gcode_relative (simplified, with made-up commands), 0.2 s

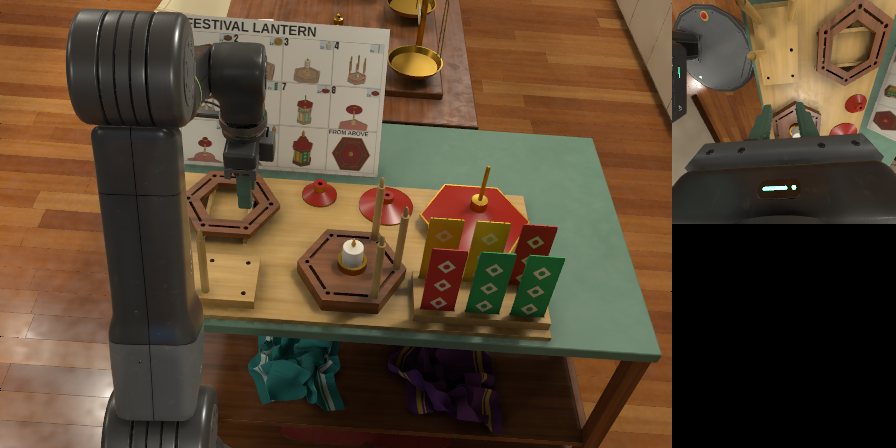R 464 169 230, 0 -1 -100, 88 47 0, 34. Base. Camera -237 -355 1039, 63 32 -71, 51 -86 6

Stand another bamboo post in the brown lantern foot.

G91 G1 X-14.4 Y44.9 Z-1.4
